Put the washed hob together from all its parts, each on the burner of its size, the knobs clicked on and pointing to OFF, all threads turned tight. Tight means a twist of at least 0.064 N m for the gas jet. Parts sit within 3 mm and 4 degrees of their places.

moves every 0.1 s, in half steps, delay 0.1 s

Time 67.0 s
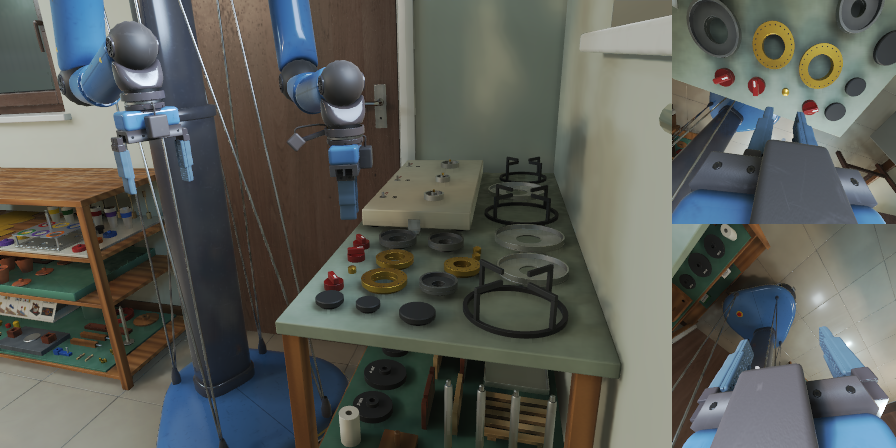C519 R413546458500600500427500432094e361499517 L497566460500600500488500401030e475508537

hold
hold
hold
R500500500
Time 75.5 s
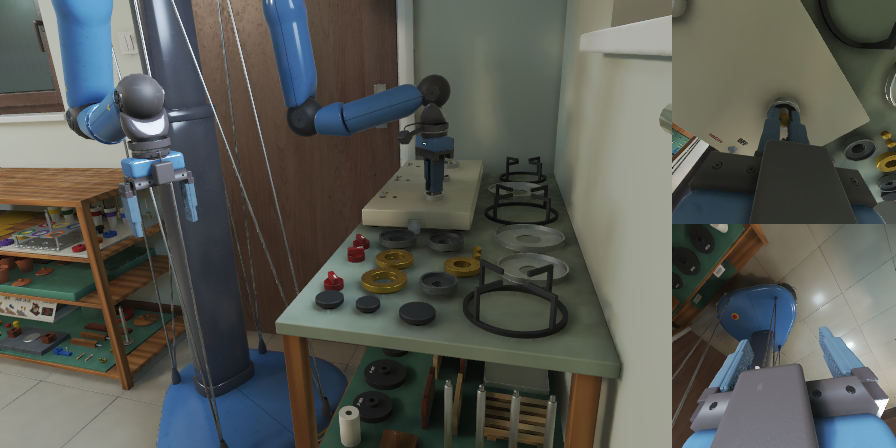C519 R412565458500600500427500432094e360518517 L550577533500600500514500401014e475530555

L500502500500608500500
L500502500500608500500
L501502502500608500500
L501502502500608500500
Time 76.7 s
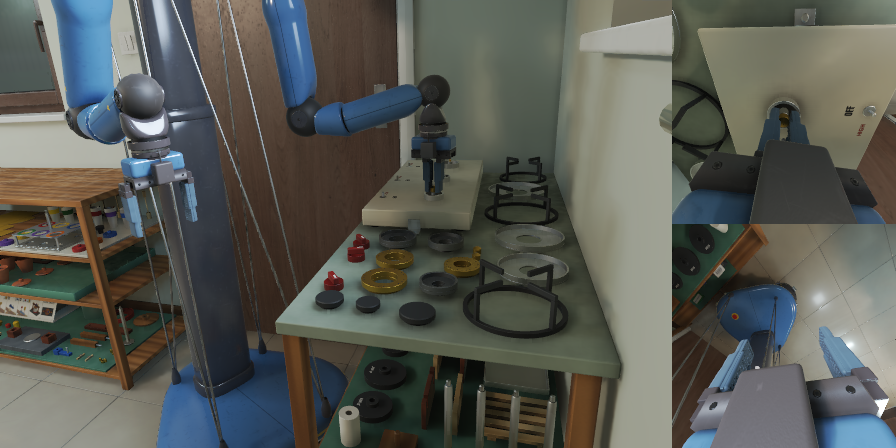C519 R412565458500600500427500431094e360518517 L550577533500600500420500559014e474530556

L501500502502606499500
L501500502502594499500
L501500502500578500500
L501500502500546500500
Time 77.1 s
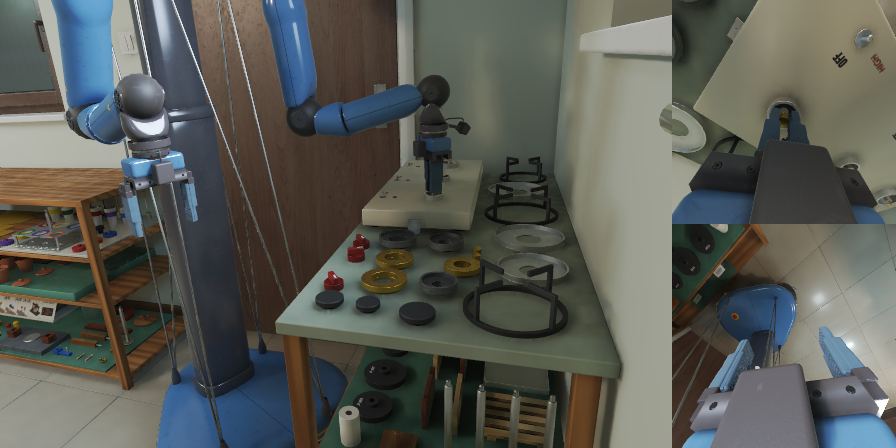C519 R412565458500600500427500431094e360518517 L550577533500600500484500599014e474530556

L503500500500516500500
hold
hold
L500500500500500500500
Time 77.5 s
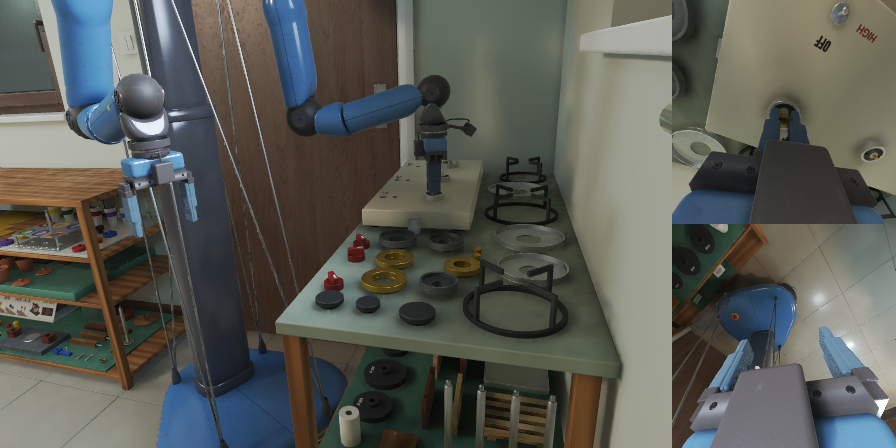C519 R412565458500600500427500431094e360518517 L550577533500600500505500600014e475530556

hold
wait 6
L500500500500500500510
L500500500500500500509
hold
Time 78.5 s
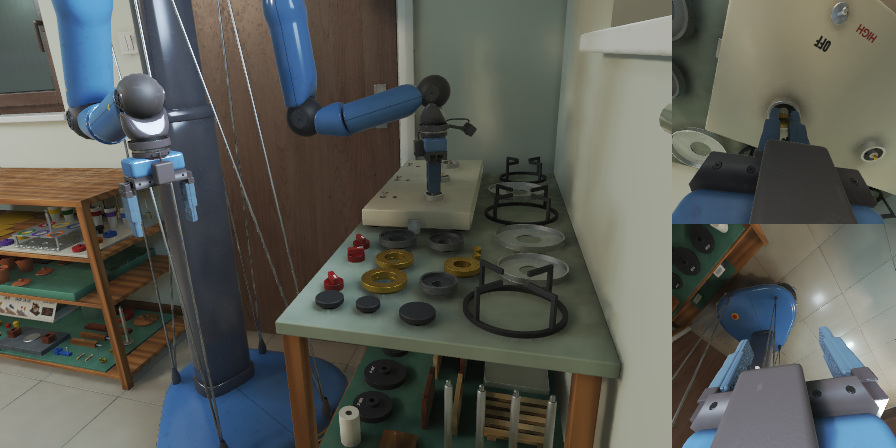C519 R413565458500600500427500431094e360518517 L550577533500600500506500600014e475530556

hold
L500500500500496500500
L501502502500482500500
L503506500500462500500
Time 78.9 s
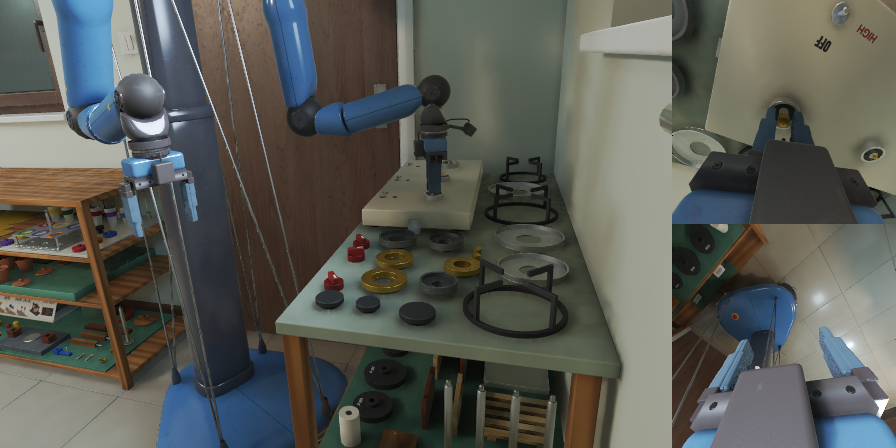C519 R413565458500600500427500431094e360518517 L550578533500600500502500600023e475530556

L502504499500432500500
L500500500500406500500
L498500501500394500500
L500500500500392500500
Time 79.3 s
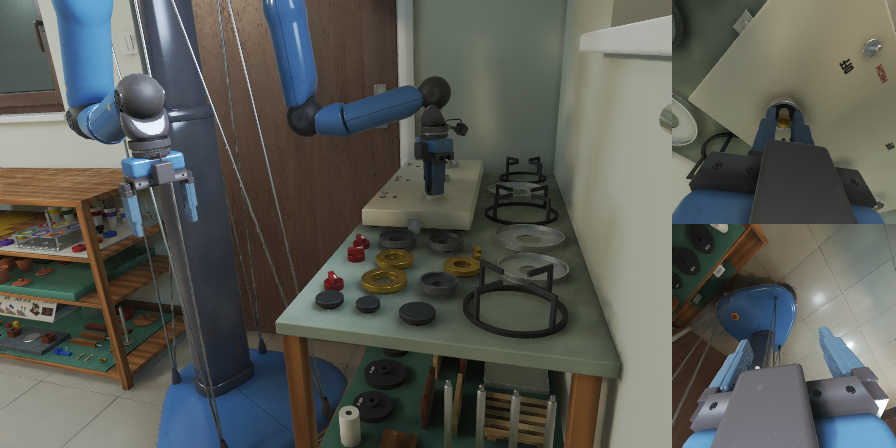C519 R413565458500600500427500431094e360518517 L551578533500600500457500590023e475530555

L500500500500392500500
L500500500500392500500
L500500500500392500500
L500498500500392500500
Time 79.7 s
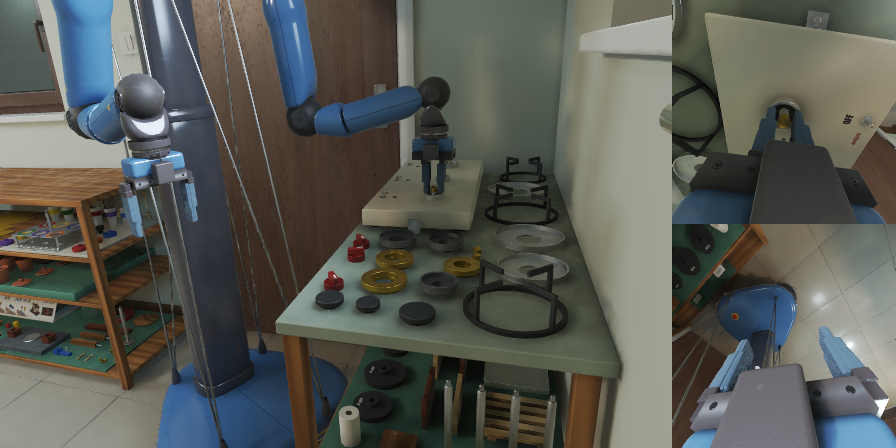C519 R413565458500600500427500431094e360518517 L550578533500600500404500529023e474530556

L500498500501394502500
L500500500501392502500
L500500500500392500500
L500500500500394500500
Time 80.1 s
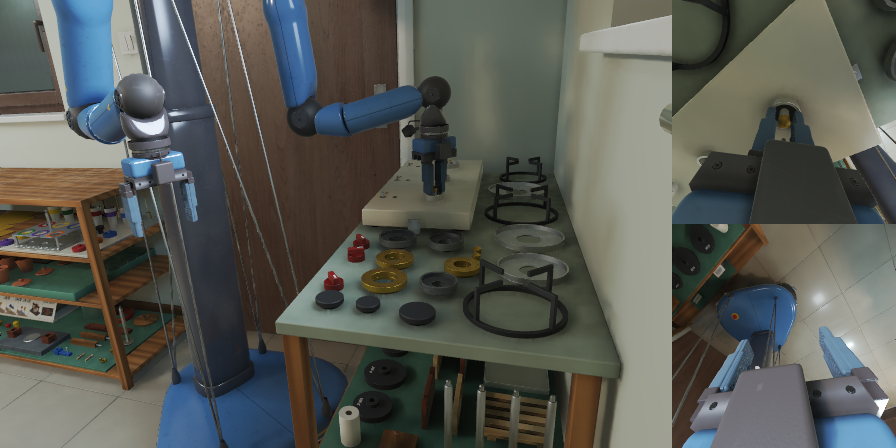C519 R413565458500600500427500431094e360518517 L551578533500600500420500441023e475530555

L500500500500392500500
L500500500500392500500
L498500501500392500500
L500500500500392500500
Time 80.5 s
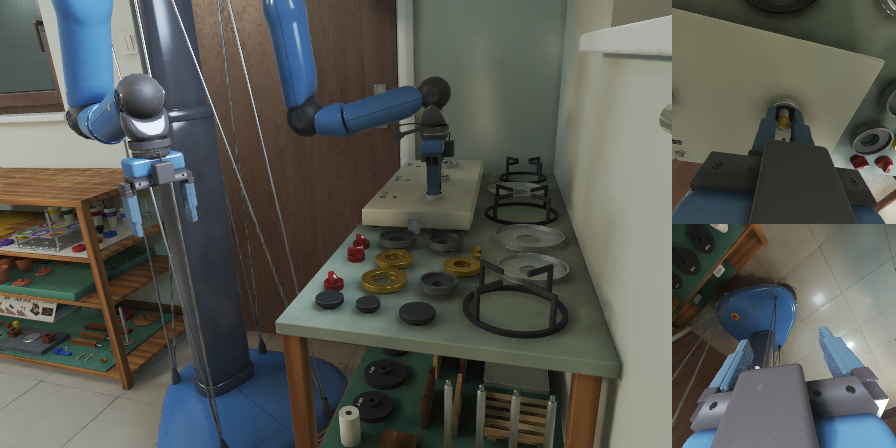C519 R413565458500600500427500431094e360518517 L550578533500600500489500401023e475530556

L500500500500392500500
L500498500500392500500
L500498500500392500500
L500500500500394500500
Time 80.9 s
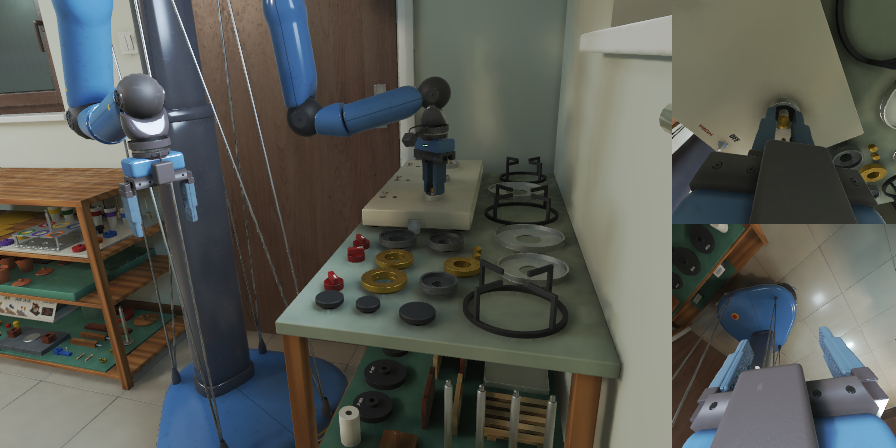C519 R413565458500600500427500431094e360518517 L550578533500600500566500424023e475530555

L500500500500392500500
L500500500500392500500
L500500500500392500500
L500500500500394500500
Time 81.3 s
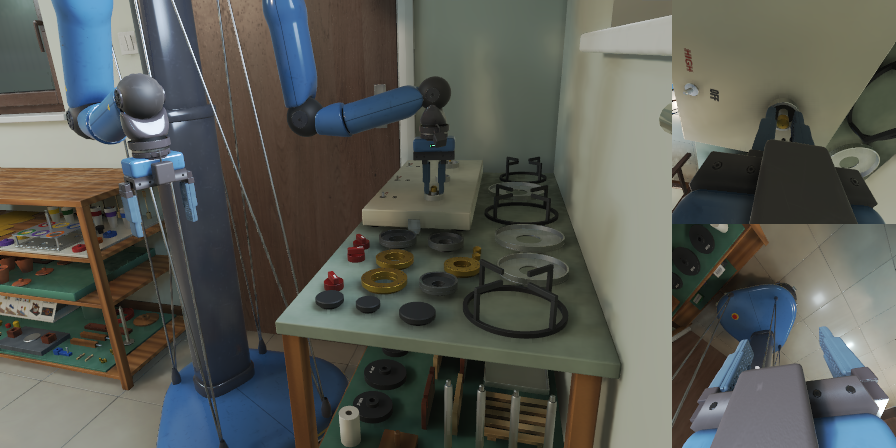C519 R413565458500600500427500431094e360518517 L550578533500600500599500487023e475530555

L500500500500392500500
L500500500500396500500
L500498500500406500500
L500498500500424500500
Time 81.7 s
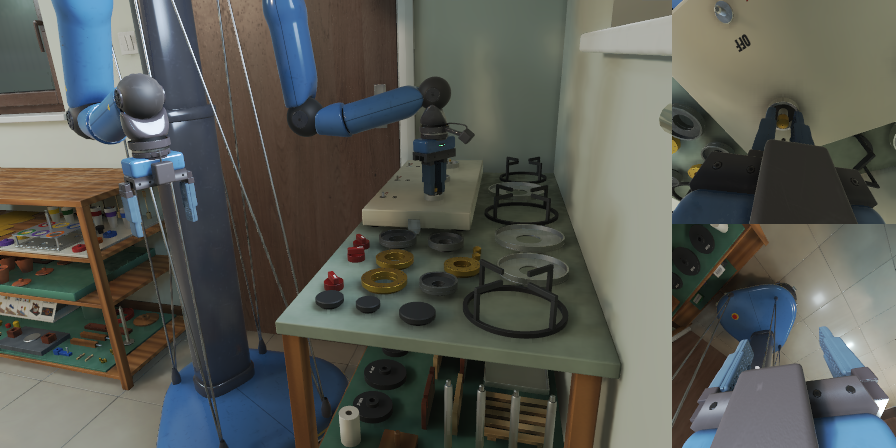C519 R413565458500600500427500431094e360518517 L551578533500600500578500563023e475530555

L500500500500458500500
L498500501500486500500
hold
L500500500
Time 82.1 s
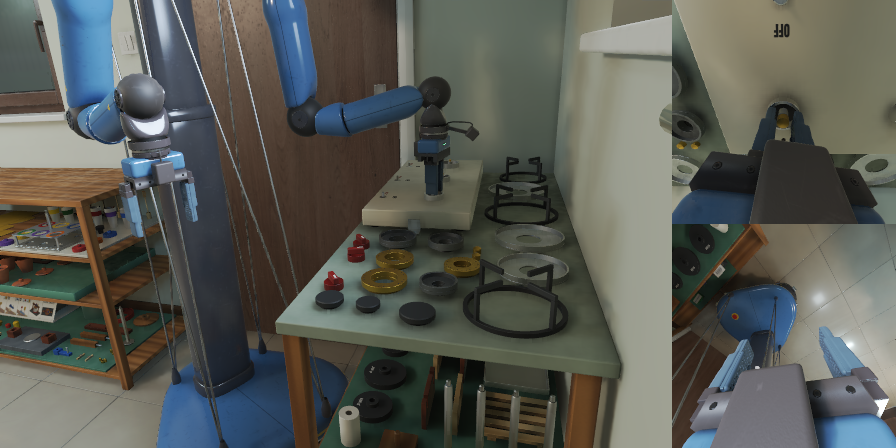C519 R413565458500600500427500431094e360518517 L550578533500600500550500586023e475530556

L500500500500502500476
hold
hold
hold
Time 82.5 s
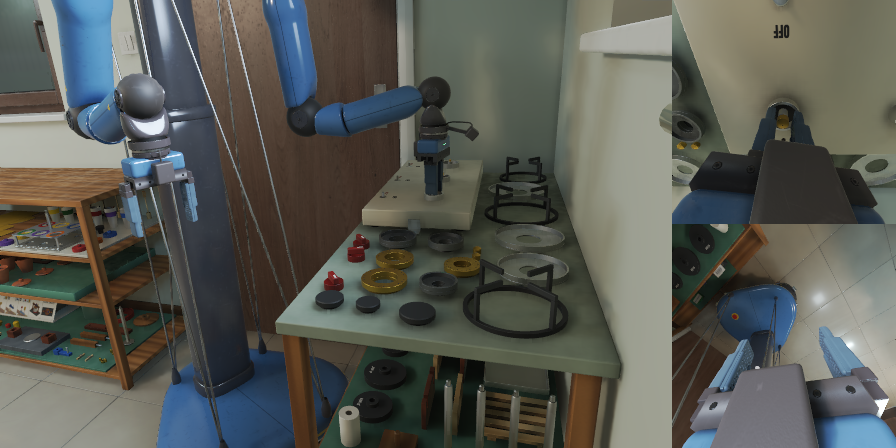C519 R413565458500600500427500431094e360518517 L550578533500600500551500586023e475530556

hold
hold
L501500502502502499500
L501500502502516499500
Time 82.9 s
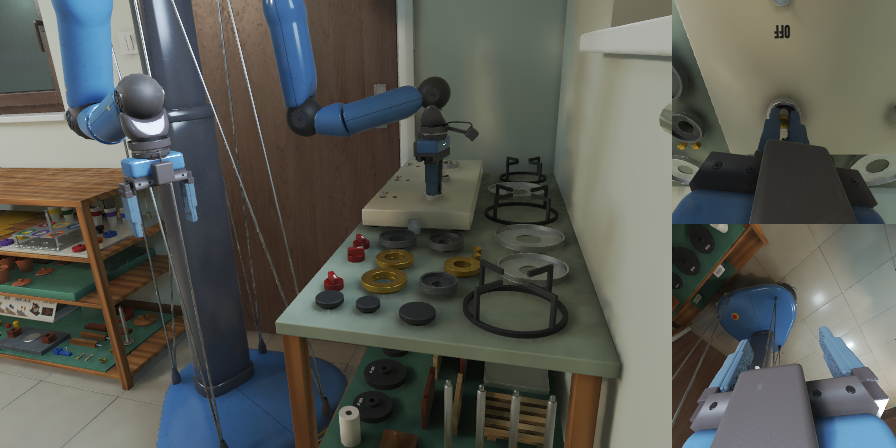C519 R412565458500600500427500432094e360518517 L550578533500600499551501586014e475530556

L501500502500538500500
L501500502500568500500
L501498502500594500500
L501498502500606500500
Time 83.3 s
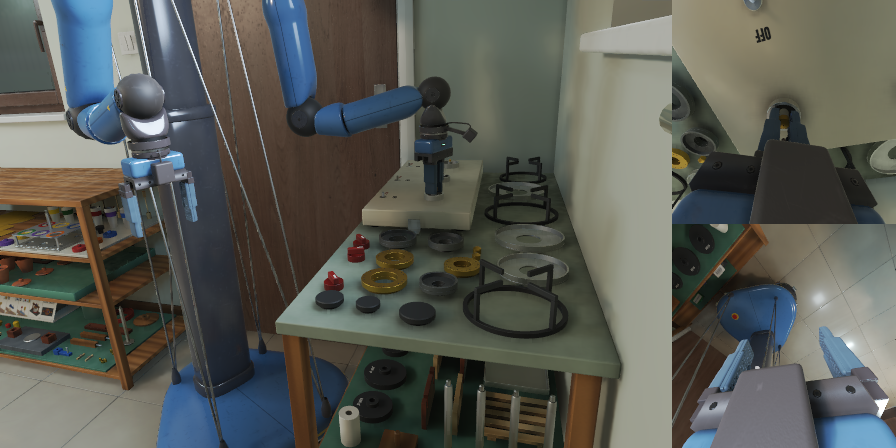C519 R412565458500600500427500432094e360518517 L550578533500600500574500567014e475530556

L501498502500608500500
L501498502500608500500
L501498502500608500500
L501498502500608500500
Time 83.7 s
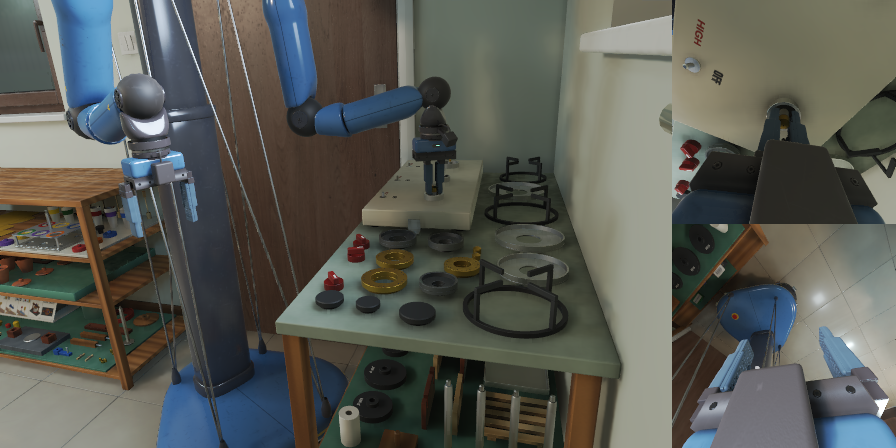C519 R413565458500600500427500432094e360518517 L550578533500600500600500492014e475530555

L501498502500608500500
L501498502500608500500
L501498502500608500500
L501498502500608500500
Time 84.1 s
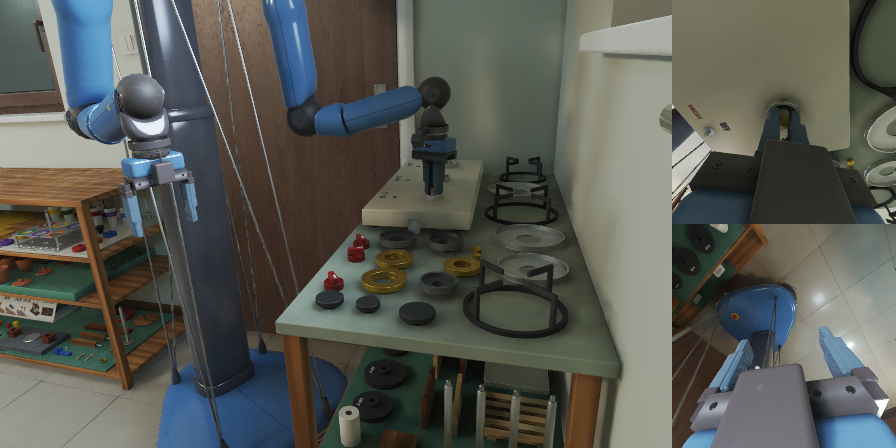C519 R413565458500600500427500431094e360518517 L550578533500600500562500422014e475530556

L501498502500608500500
L501498502500610500500
L501498502500610500500
L501498502500608500500
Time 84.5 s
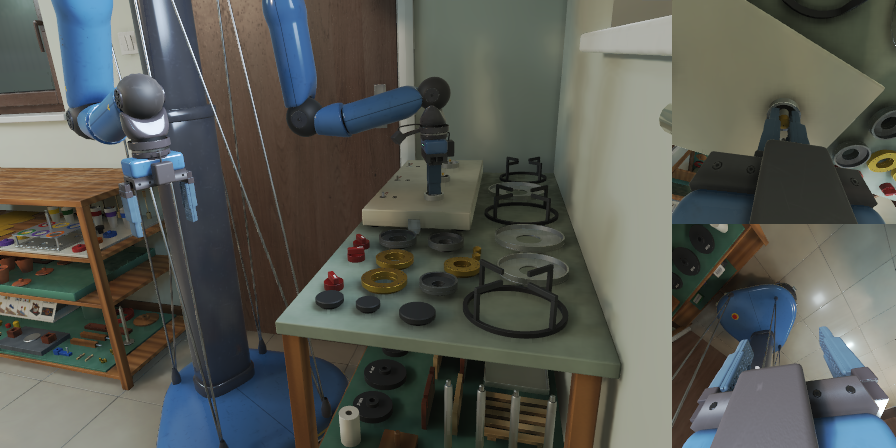C519 R413565458500600500427500431094e360518517 L550578533500600500474500403014e474530556

L501498502500608500500
L501498502500608500500
L501498502500608500500
L501498502500608500500
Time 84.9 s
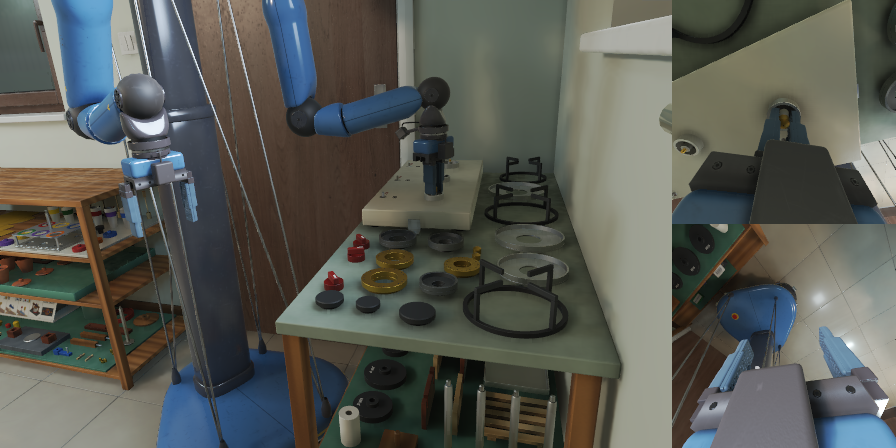C519 R412565458500600500427500431094e360518517 L550578533500600500417500445014e474530556

L501498502500608500500
L501498502500608500500
L501498502500608500500
L501498502500608500500
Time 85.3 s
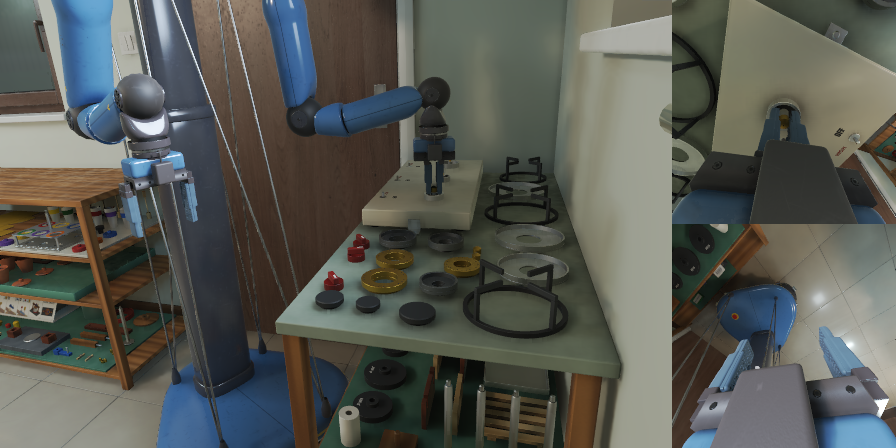C519 R412565458500600500427500431094e360518517 L550578533500600500403500523014e474530556

L501498502500608500500
L501498502500608500500
L501498502500606500500
L501498502500596500500
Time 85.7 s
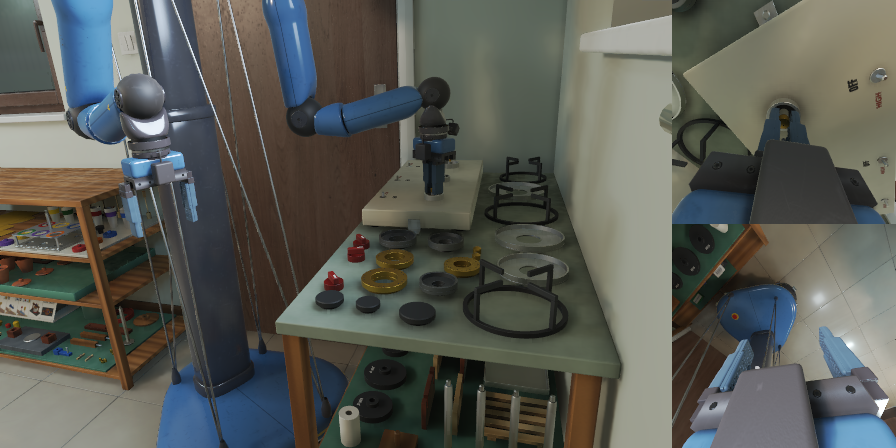C519 R412565458500600500427500432094e360518517 L550578533500600500451500587014e474530556

L501498502500576500500
L501498502500542500500
L501498502500514500500
hold
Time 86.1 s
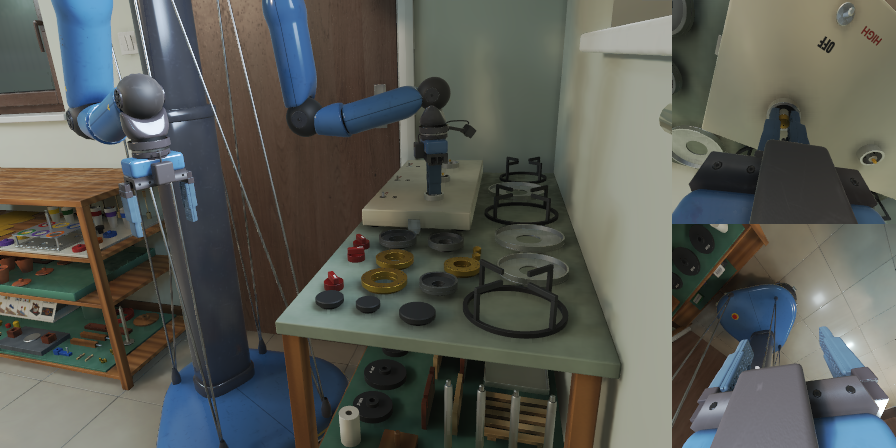C519 R412565458500600500427500431094e360518517 L550578533500600500505500600014e474530556

hold
L501498502500500500510
hold
hold
hold
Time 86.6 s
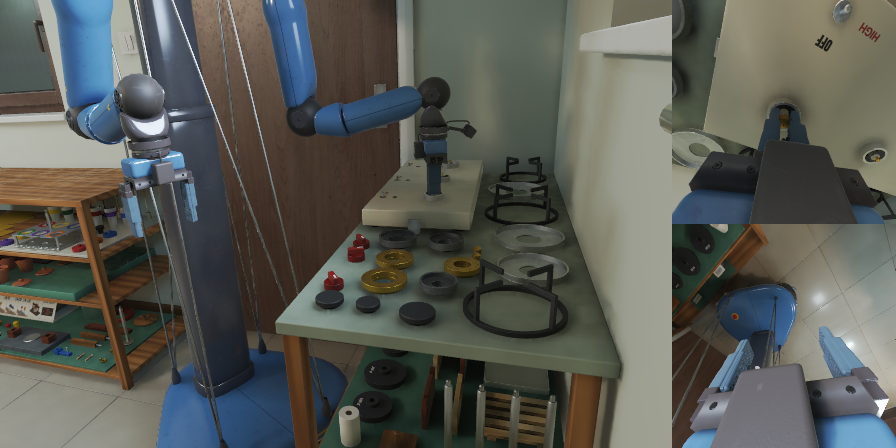C519 R413565458500600500427500431094e360518517 L550578533500600500505500600024e474530556

L500498500500494500500
L499500498500482500500
L499500498500464500500
L500500500500432500500
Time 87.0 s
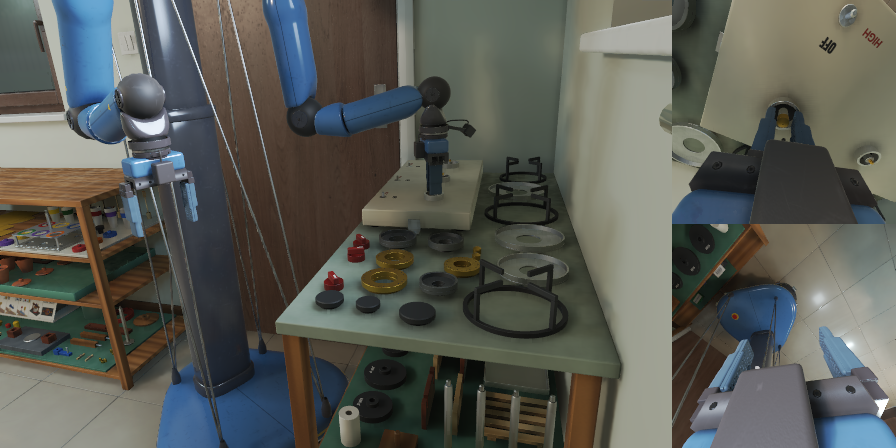C519 R413565458500600500427500431094e360518517 L550578533500600500495500600024e475530556

L500500500500404500500
L500500500500394500500
L500500500500392500500
L500498500500392500500
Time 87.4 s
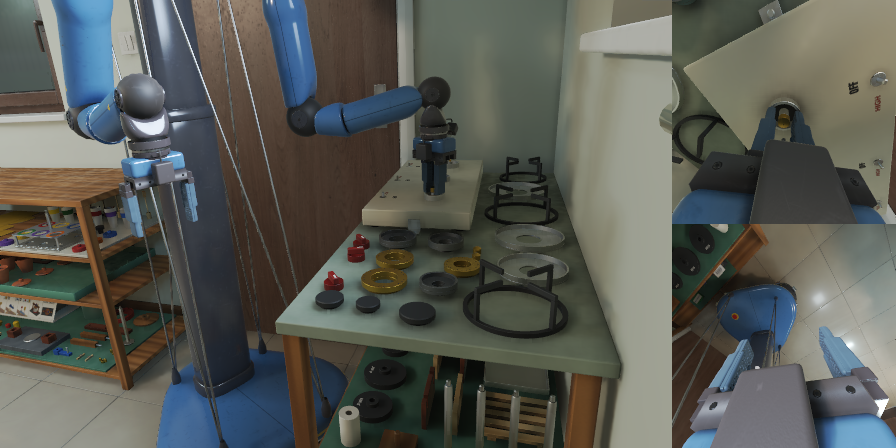C519 R413565458500600500427500431094e360518517 L550578533500600500431500572024e474530556

L500498500500392500500
L500500500500394500500
L500500500500394500500
L500500500500392500500
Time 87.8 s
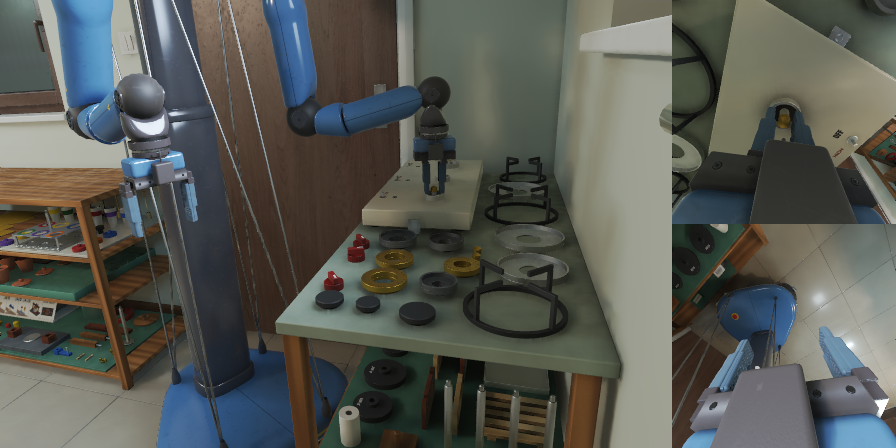C519 R413565458500600500427500431094e360518517 L551578533500600500400500498024e474530556

L500500500500392500500
L500500500500392500500
L500498500500392500500
L500498500500394500500
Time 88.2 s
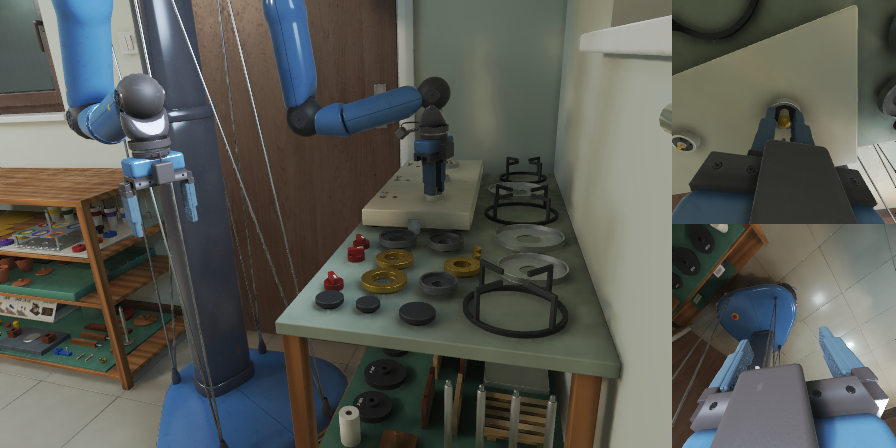C519 R413565458500600500427500431094e360518517 L551578533500600500442500419024e474530556

L500500500500394500500
L500500500500392500500
L500500500500392500500
L498500501500392500500
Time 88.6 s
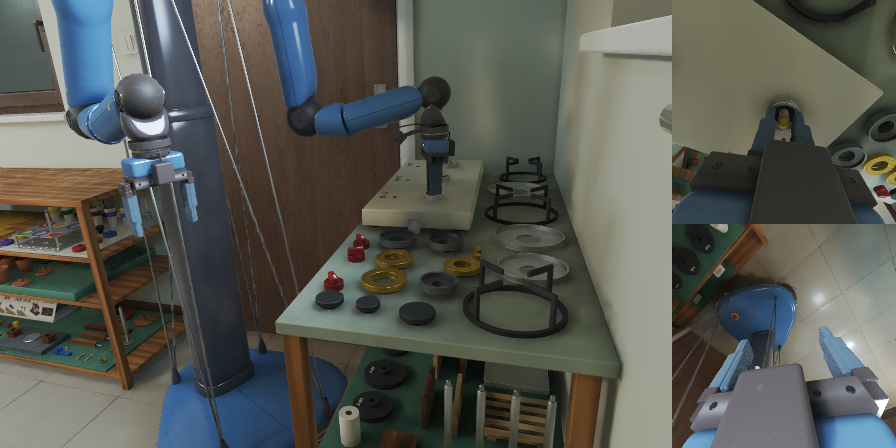C519 R413565458500600500427500431094e360518517 L551578533500600500510500400024e475530555

L498500501500392500500
L500500500500392500500
L500498500500392500500
L500498500499392498500
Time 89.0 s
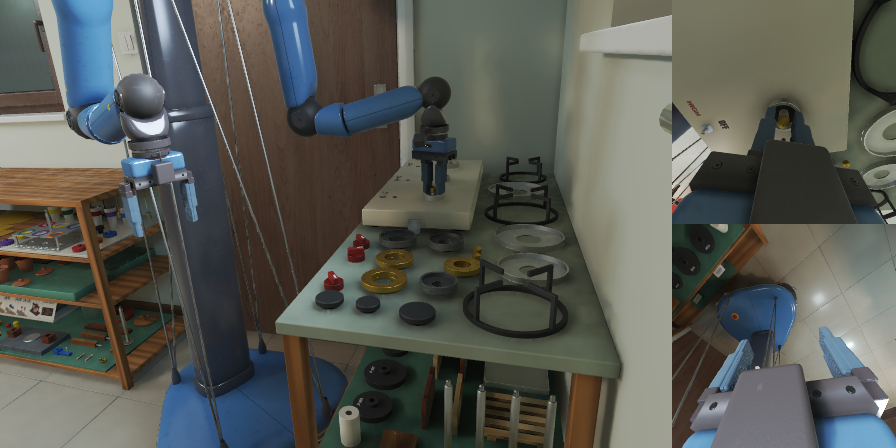C519 R413565458500600500427500431094e360518517 L550578533500600500586501448024e475530555

L500500500499394498500
L500500500500392500500
L500500500500392500500
L500500500500394500500
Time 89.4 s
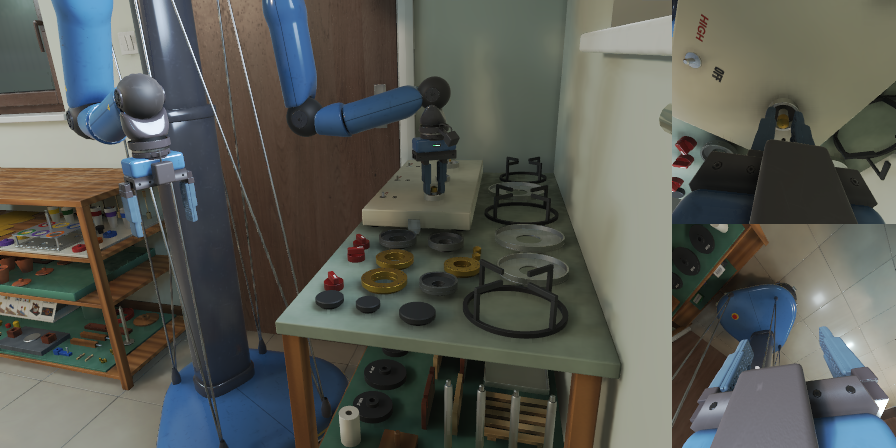C519 R412565458500600500427500431094e360518517 L550578533500600500598500518024e475530556

L500500500500396500500
L500498500500406500500
L500498500500424500500
L500500500500458500500
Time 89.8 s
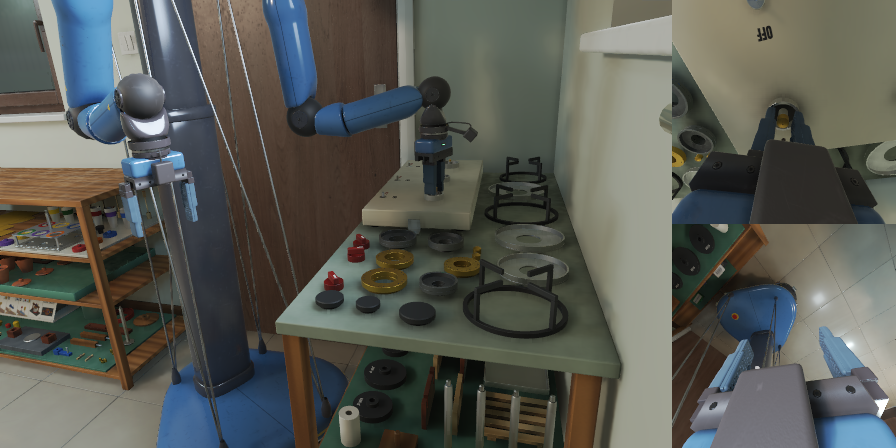C519 R413565458500600500427500431094e360518517 L550578533500600500560500580024e475530556

hold
hold
L500500500500500500475
hold
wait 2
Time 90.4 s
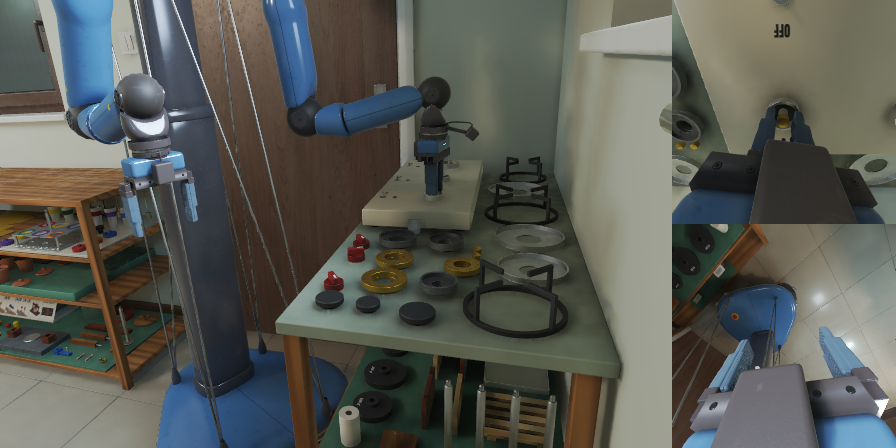C519 R413565458500600500427500431094e360518517 L550578533500600500550500586024e475530556

hold
hold
hold
L501498502500510500500
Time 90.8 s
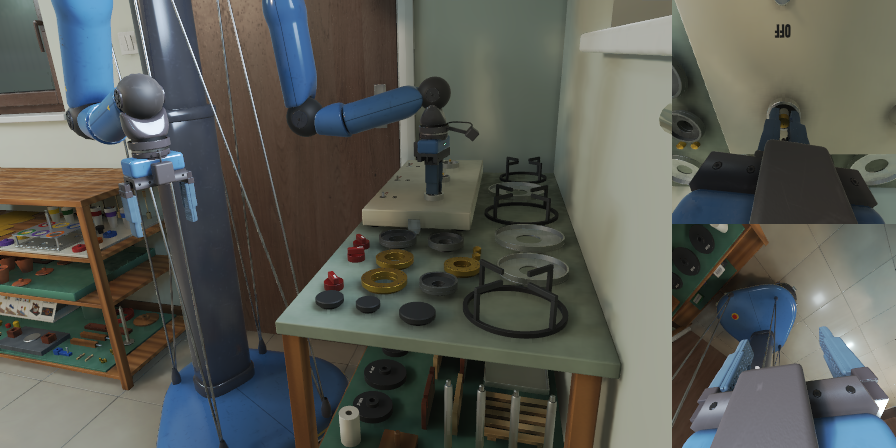C519 R412565458500600500427500432094e360518517 L550578533500600500551500586014e475530555

L501498502500526500500
L501498502500552500500
L501498502500584500500
L501498502500602500500
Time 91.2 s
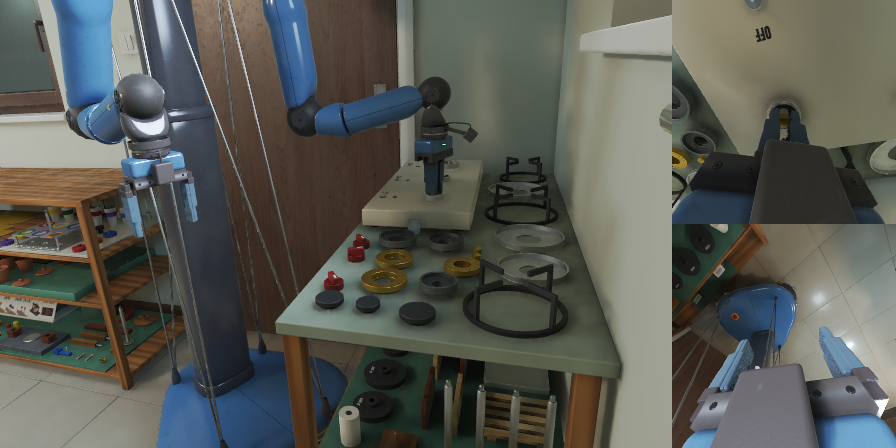C519 R412565458500600500427500432094e360518517 L550578533500600500580500560014e475530555

L501498502500608500500
L501498502500608500500
L501498502500610500500
L501498502500608500500
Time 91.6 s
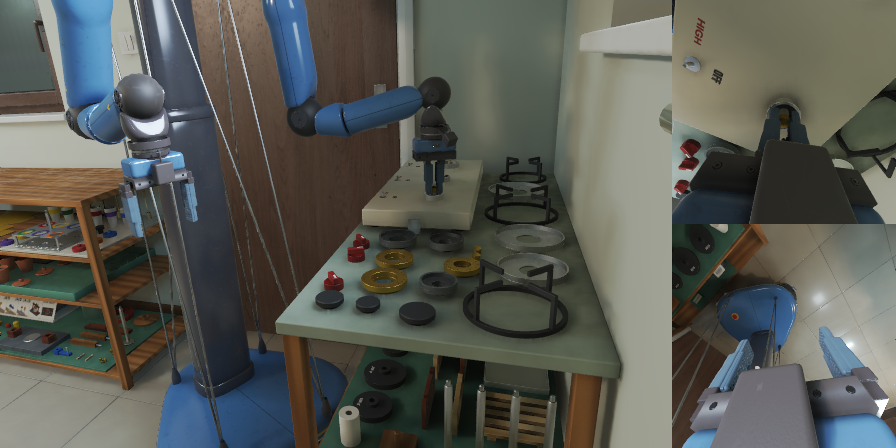C519 R412565458500600500427500432094e360518517 L550578533500600500598500482014e475530555

L501498502500608500500
L501498502500610500500
L501498502500610500500
L501498502500608500500
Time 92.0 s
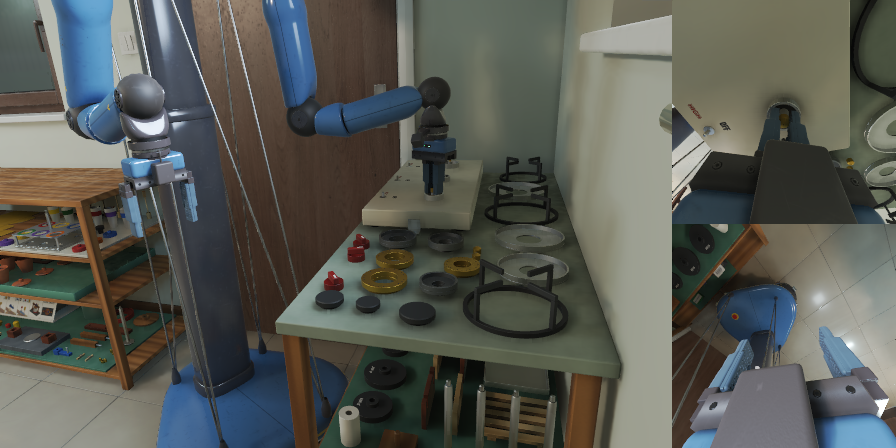C519 R412565458500600500427500431094e360518517 L550578533500600500554500416014e474530556

L501498502500608500500
L501498502500610500500
L503498500500610500500
L503498500500608500500
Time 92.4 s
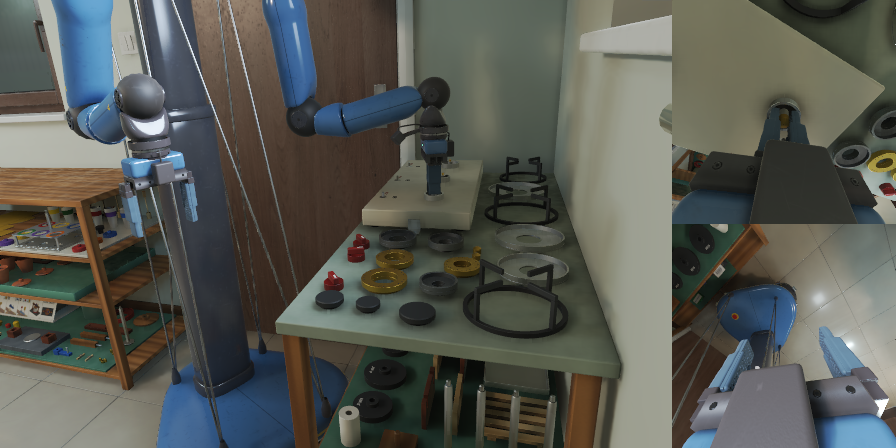C519 R413565458500600500427500431094e360518517 L550578533500600500485500401014e474530556

L503498500500608500500
L503498500500610500500
L503498500500610500500
L503498500500608500500
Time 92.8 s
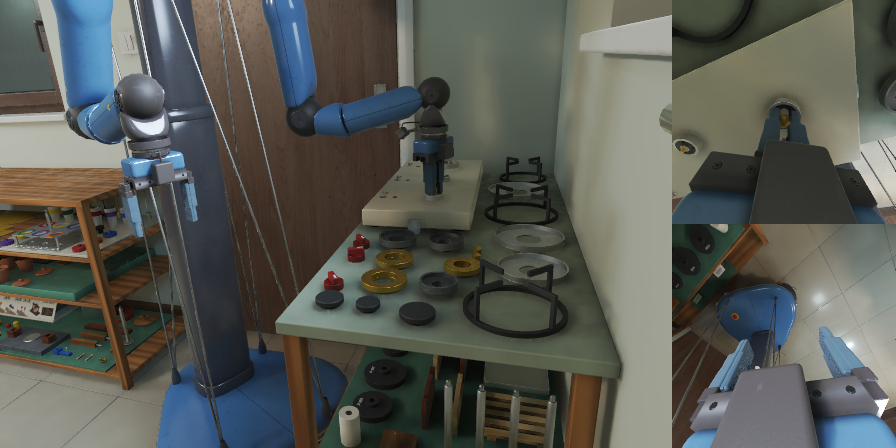C519 R412565458500600500427500431094e360518517 L550578533500600500412500453014e474530556

L503498500500608500500
L502498499500610500500
L500498500500610500500
L500498500500608500500
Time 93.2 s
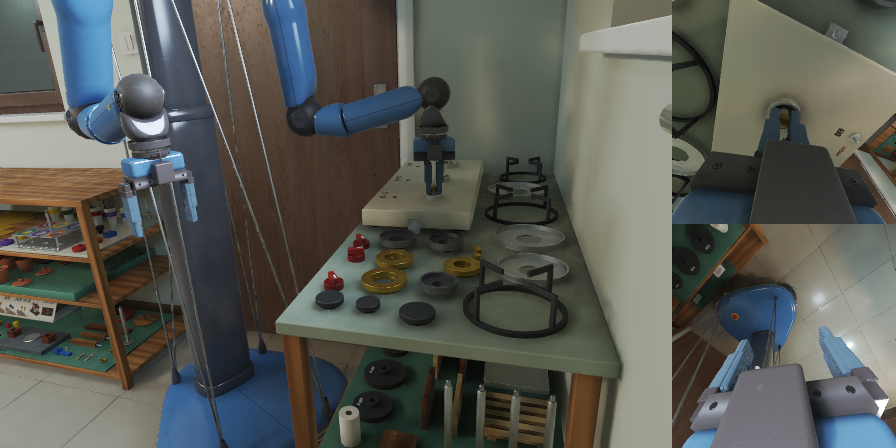C519 R412565458500600500427500431094e360518517 L550578533500600500403500523014e474530556

L500498500500608500500
L500498500500608500500
L500498500500608500500
L500498500500600500500
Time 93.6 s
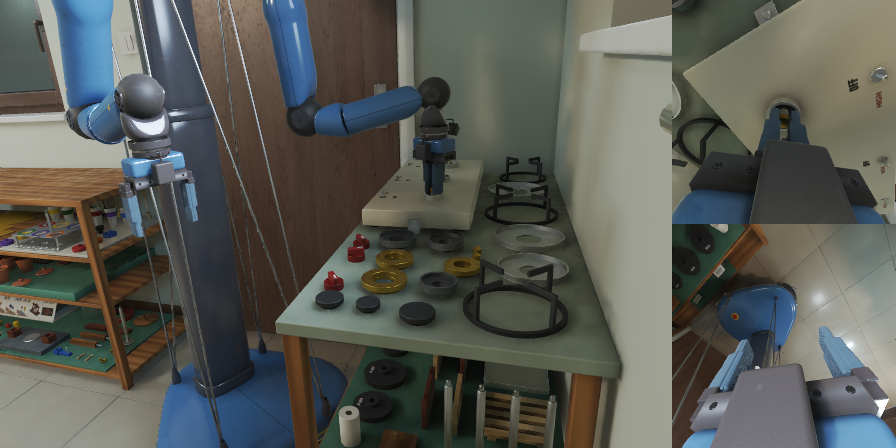C519 R413565458500600500427500431094e360518517 L550578533500600500451500587014e474530556

L500498500500588500500
L500498500500562500500
L500498500500526500500
hold
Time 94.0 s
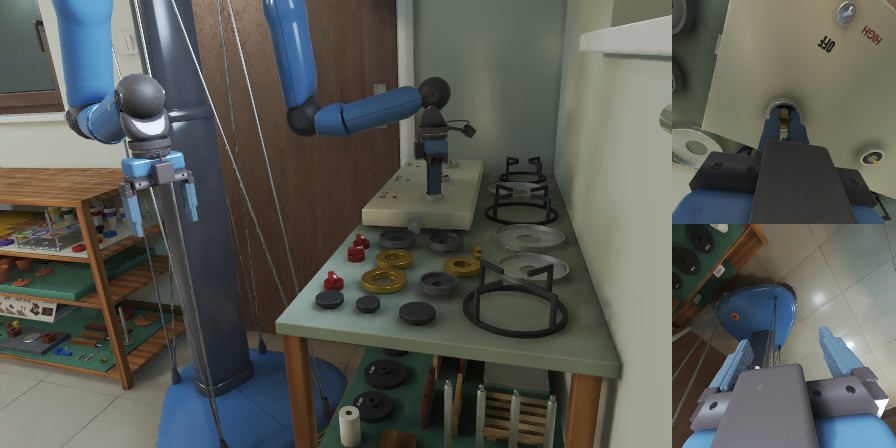C519 R413565458500600500427500432094e360518517 L550578533500600500504500600014e474530556

hold
hold
hold
L500496500
hold
hold
L501496502500500500510
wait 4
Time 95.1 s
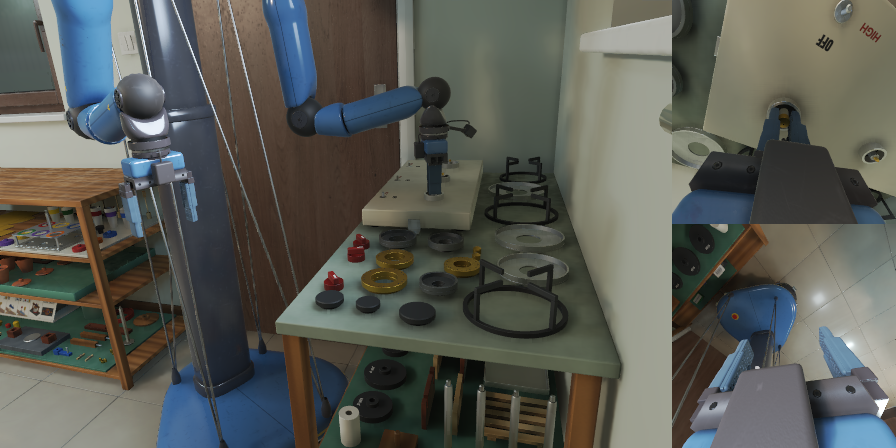C519 R413565458500600500427500431094e360518517 L551578533500600500505500600024e475530555

hold
L497500500500496500500
L497500500500484500500
L500500500500464500500
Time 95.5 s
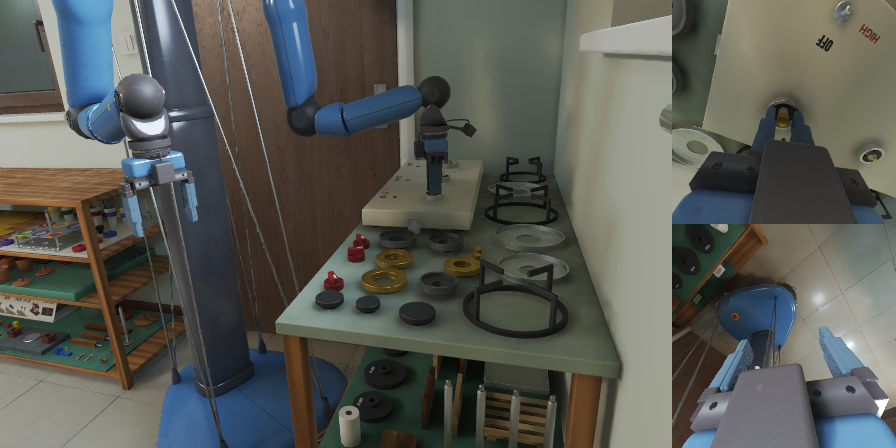C519 R413565458500600500427500431094e360518517 L550578533500600500501500600024e475530556

L500500500500432500500
L500500500500404500500
L500500500500394500500
L500498500500392500500
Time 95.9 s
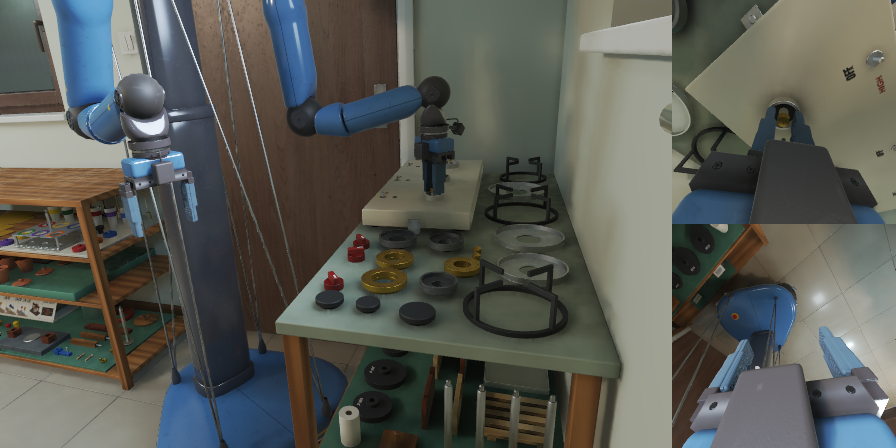C519 R413565458500600500427500431094e360518517 L550578533500600500447500585024e474530556

L500498500500392500500
L500500500500392500500
L500500500500392500500
L500500500500392500500
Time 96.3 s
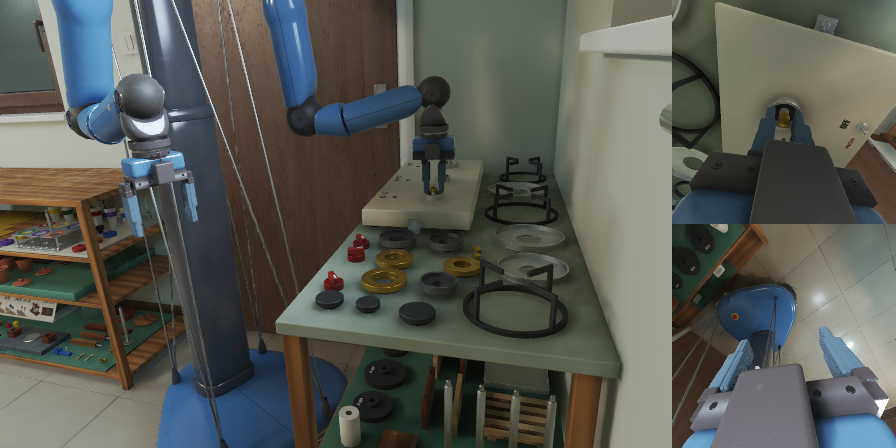C519 R413565458500600500427500431094e360518517 L550578533500600500402500518024e474530556

L500500500500394500500
L500500500500394500500
L500498500500392500500
L500498500500392500500
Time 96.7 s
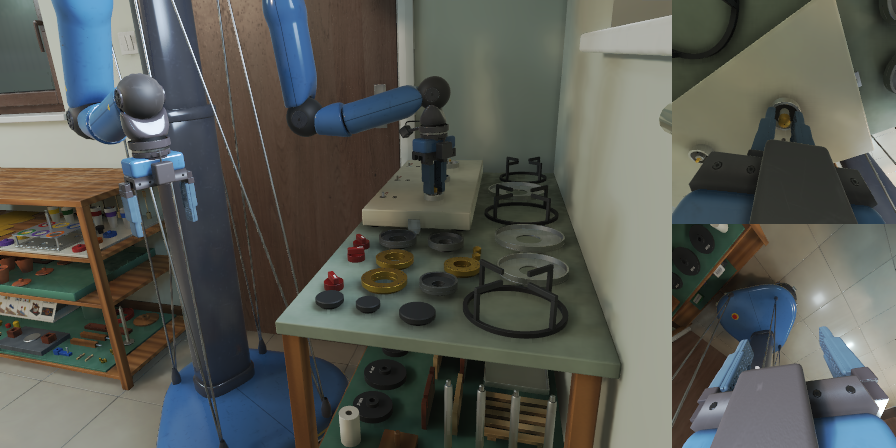C519 R413565458500600500427500431094e360518517 L550578533500600500426500432024e474530556

L500500500500392500500
L500500500500392500500
L500500500500392500500
L500500500500392500500
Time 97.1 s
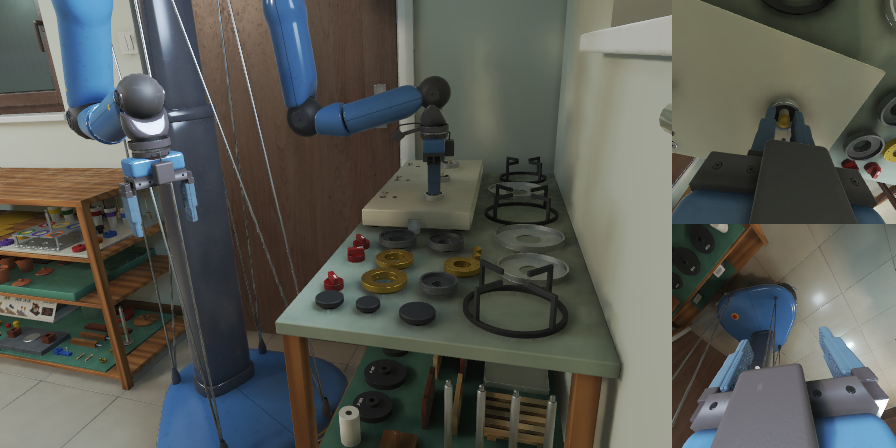C519 R413565458500600500427500431094e360518517 L551578533500600500500500400024e475530555

L498500501500394500500
L498500501500394500500
L500500500500392500500
L500498500500392500500
